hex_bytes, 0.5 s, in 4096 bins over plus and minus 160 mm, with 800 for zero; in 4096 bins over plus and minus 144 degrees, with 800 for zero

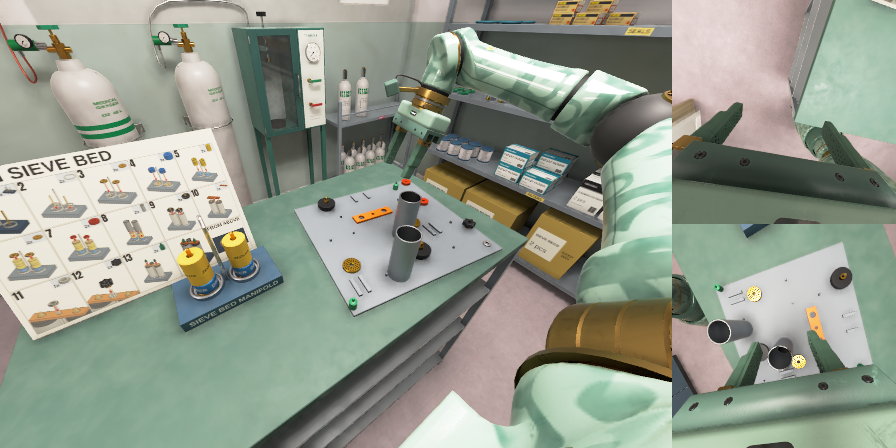R 139 250 499, -32 94 -12, -35 0 94, 64. L -515 230 -51, 0 100 0, 83 0 56, 110. Base. Head -34 40. Camera 462, 0 65 76, 100 0 0

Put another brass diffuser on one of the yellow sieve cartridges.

34E863AAA8077BD7EA6AF800800800800800800000800800800800800
